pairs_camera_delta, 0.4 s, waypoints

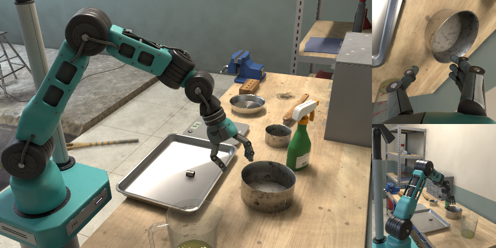R 135 100 1007, 44 87 24, 89 -45 0, 59, tips 0 -37 122, 19 36 123, 0 36 123, -19 36 123. Camera 704, -4 -88 -47

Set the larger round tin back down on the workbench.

position x=-13 y=-14 z=-10 rotation rx=+0.0 ry=+0.0 rz=+0.1 grip=+2 thumb thumb_x=+0 thumb_y=-1 thumb_z=+0 index index_x=+0 index_y=+0 index_z=+0 middle middle_x=+0 middle_y=+1 middle_z=+0 ring ring_x=+0 ring_y=+1 ring_z=+0
